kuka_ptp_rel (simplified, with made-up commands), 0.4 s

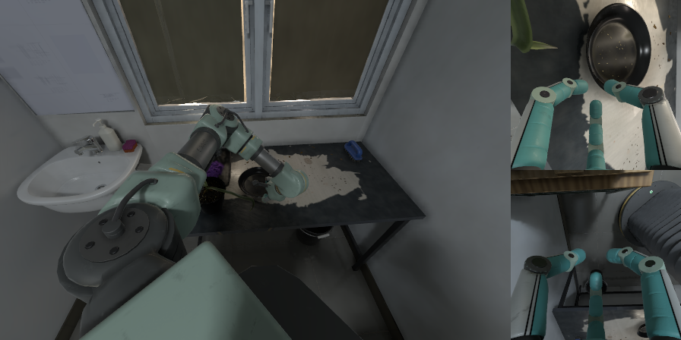R joints 96 86 -88 133 -124 119 79, 305 -400 304, 0 -1 -100, -31 95 -1, 32, tips 0 -24 147, 21 12 147, -21 12 146. L joints 86 44 -123 106 83 -102 -3, 481 385 111, 20 55 -81, 28 76 58, 25, tips 0 21 146, 18 -10 146, -18 -10 146. Torso joints 428. Base. Head 46 43. Camera 84 58 719, 51 52 -68, 72 -70 0

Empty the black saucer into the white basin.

R: GRIP(31.9)
L: PTP_REL {A1 -5.15, A2 -1.69, A3 0.70, A4 -7.66, A5 -5.38, A6 5.36, A7 -4.13}
L: GRIP(26.6)
